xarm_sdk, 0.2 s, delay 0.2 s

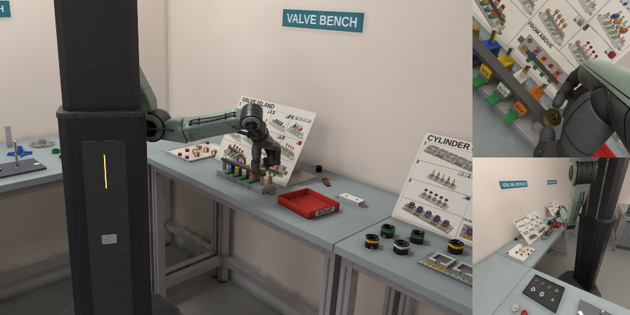R -58 -540 76, 0 0 -100, 70 -72 0, 20, tips 22 29 129, 23 84 130, 8 52 89, -13 49 80. Base. Camera -1638 -74 666, 93 -21 -31, -22 -98 3
arm.set_servo_cartesian([-58.3, -539.6, 75.8, 179.9, 0.0, 44.1])
arm.set_gripper_position(151)
arm.move_thumb(22.5, 28.6, 128.8)
arm.move_index(22.6, 84.1, 130.3)
arm.move_middle(8.1, 52.3, 89.4)
arm.move_ring(-13.4, 48.6, 79.7)
base.move(0.0, 0.0, 0.0)

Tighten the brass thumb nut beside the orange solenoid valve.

arm.set_servo_cartesian([-56.7, -539.8, 76.7, 179.9, 0.0, 58.9])
arm.set_gripper_position(152)
arm.move_thumb(22.4, 28.5, 128.8)
arm.move_index(22.7, 83.5, 130.1)
arm.move_middle(8.2, 52.2, 89.5)
arm.move_ring(-13.4, 48.5, 79.4)
